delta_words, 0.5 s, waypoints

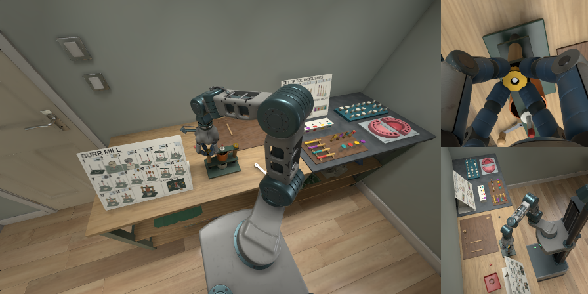R -60 564 454, 0 100 0, 71 0 70, 22, tips 0 -20 158, 21 0 157, 0 21 157, -20 0 158. Base. Head -15 50. Camera 1561, 0 76 64, 100 0 0

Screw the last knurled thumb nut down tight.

R up 1 away 1 cw 65 close 15t500512494i485500492m500486493r516500492 B500500500 E497497
